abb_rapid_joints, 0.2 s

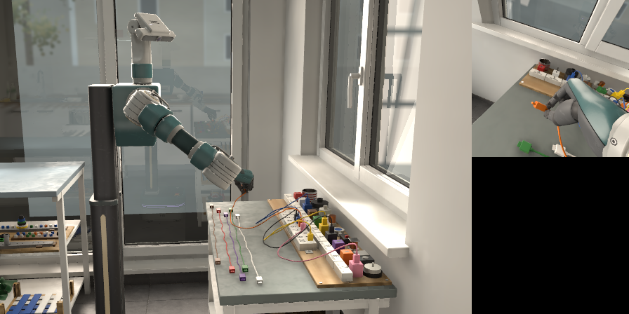R joints 54 25 -95 116 0 -73 111, 450 112 895, 18 40 -90, 98 -2 19, 0, tips 13 37 125, 17 50 125, 6 45 63, -10 43 56, -22 42 51. Torso joints 766. Base. Camera 187 -1806 1434, 11 97 -20, 99 -11 1
MoveAbsJ [54.0,25.5,-95.5,115.9,-0.5,-72.7,110.7], vmax, fine, tool0;
g_MoveTo 0.0;
Set_thumb [12.9,37.1,124.8];
Set_index [16.9,49.6,125.0];
Set_middle [6.3,44.9,63.0];
Set_ring [-10.1,43.1,56.3];
Set_little [-22.1,41.9,51.4];
Set_torso [765.9];
Set_base [0.0,0.0,0.0];

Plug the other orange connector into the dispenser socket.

MoveAbsJ [52.1,17.7,-96.1,106.7,-2.3,-71.3,112.0], vmax, fine, tool0;
Set_thumb [16.1,51.4,120.2];
Set_index [18.9,37.5,120.0];
Set_middle [6.3,45.1,63.3];
Set_ring [-10.1,42.8,56.8];
Set_little [-21.8,41.9,51.4];
